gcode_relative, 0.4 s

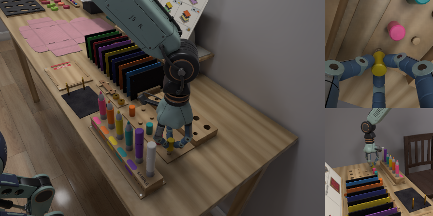R 448 -297 52, 0 1 -100, 100 5 0, 16, tips 0 -15 146, 14 8 146, -14 8 146. Base. Camera 149 -650 559, 45 62 -64, 83 -55 6

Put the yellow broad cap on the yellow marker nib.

G91 G1 X-22.1 Y20.3 Z85.9 A0.0 B0.0 C0.0 S1.1
M100 (thumb) 0.0 -0.2 0.6
M100 (index) -0.2 -0.4 0.3
M100 (middle) -0.1 -0.7 -0.5
